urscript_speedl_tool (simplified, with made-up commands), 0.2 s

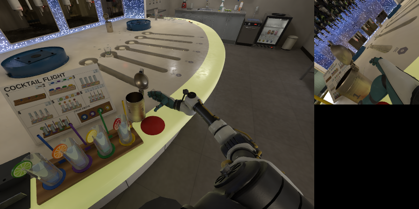R -35 494 575, -96 7 -27, -27 0 96, 96, tips 15 -30 112, 21 123 114, 4 123 114, -12 125 110, -29 120 89. Base. Head -35 41. Camera 595, 0 67 74, 100 0 0

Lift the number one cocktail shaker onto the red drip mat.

speedl(in_tool([0.001, -0.002, 0.151, 0.00, 0.00, 0.00]), a=5)
rq_move(0)
set_thumb([-0.001, -0.017, -0.010])
set_index([0.000, -0.036, 0.027])
set_middle([0.000, -0.042, 0.036])
set_ring([0.000, -0.020, 0.013])
set_little([0.003, -0.010, 0.009])
set_base([0.000, 0.000, 0.00])
set_head([0.00, 0.00])
